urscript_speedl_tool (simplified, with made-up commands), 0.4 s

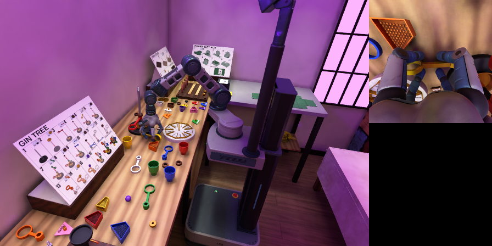R -172 775 1129, 0 100 0, -29 0 96, 46, tips 0 -33 158, 32 0 158, 0 33 157, -32 0 157. Base. Camera 802, 2 51 86, 100 -4 0

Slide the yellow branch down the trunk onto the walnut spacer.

speedl(in_tool([0.000, 0.000, 0.000, 0.00, 0.00, 0.00]), a=5)
rq_move(224)
set_thumb([0.000, 0.041, -0.002])
set_index([-0.038, 0.000, -0.002])
set_middle([0.000, -0.036, 0.000])
set_ring([0.034, 0.000, 0.000])
set_base([0.000, 0.000, 0.000])
